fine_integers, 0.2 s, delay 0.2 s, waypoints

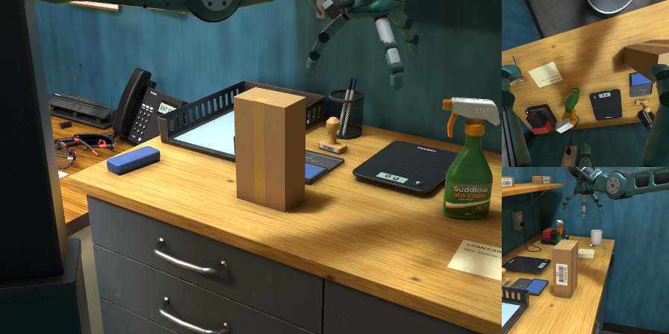R 144 -589 1196, 0 -9 -100, 100 2 0, 148, tips 0 -103 139, 90 52 141, -90 52 141. Camera -933 -219 1524, 90 -14 -40, -16 -99 -2
14368,-58865,119614,21575,21949,-1044,14780,0,-10269,13928,9004,5199,14068,-9004,5199,14068

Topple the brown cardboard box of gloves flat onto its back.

13836,-58920,115191,20342,20174,-4333,14780,0,-9823,14143,8099,4675,14575,-8100,4675,14575
